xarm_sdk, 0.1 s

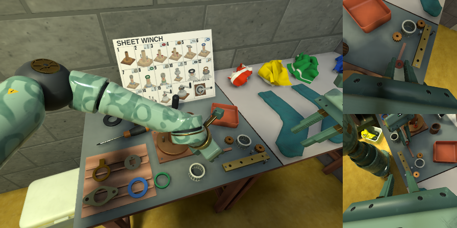R 466 -303 954, -10 57 -82, 99 17 0, 32. L 489 -106 828, 31 -49 -82, -85 -53 0, 22. Base. Head 6 46. Camera 181 7 1295, 69 7 -72, 10 -100 0
right.set_servo_cartesian([466.0, -303.0, 954.3, -179.8, -35.3, 99.8])
right.set_gripper_position(250)
left.set_servo_cartesian([488.8, -106.2, 827.5, -180.0, -35.2, -58.1])
left.set_gripper_position(173)
base.move(0.0, 0.0, 0.0)
head.move(5.7, 45.7)

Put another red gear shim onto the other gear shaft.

right.set_servo_cartesian([465.8, -302.7, 954.5, -179.8, -35.3, 99.8])
left.set_servo_cartesian([465.2, -85.6, 845.0, -180.0, -35.2, -59.6])
left.set_gripper_position(121)
head.move(5.8, 45.7)
